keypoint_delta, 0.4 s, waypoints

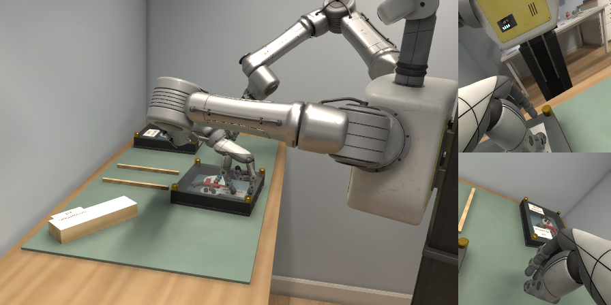R 40 516 1543, 0 100 -1, -74 0 67, 5, tips 17 40 134, 25 61 135, 7 62 136, -11 43 72. L 67 566 1222, 12 97 -22, -97 17 19, 14, tips 16 -32 133, 17 -79 136, 7 -47 80, -11 -43 71. Base. Camera 635, 2 35 94, 100 -6 0

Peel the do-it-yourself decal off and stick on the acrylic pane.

R499500500505500497498501503t500500500i500499499m500500500r500500500 L470504508485502503516496497t497517502i499500500m500500500r500500499 B500500500
